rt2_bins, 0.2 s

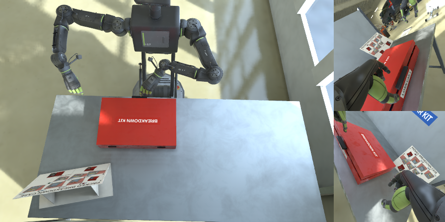R 385 -450 1015, 8 5 -100, 86 51 10, 27, tips 15 18 125, 15 76 126, 6 44 74, -10 40 66, -21 39 60. L 358 -58 964, 20 -20 -96, -70 66 -28, 45, tips 15 -3 124, 16 -83 126, 7 -44 74, -9 -40 65, -21 -39 59. Base. Camera 1051 66 2278, -40 1 -92, -2 100 2

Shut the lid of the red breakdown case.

0 128 128 128 128 128 128 183 128 128 128 128 128 128 128 128 128 128 128 128 128 128 128 130 142 142 137 138 125 126 128 128 128 128 127 128 128 128 128 128 128 128 128 128 128 128 128 128
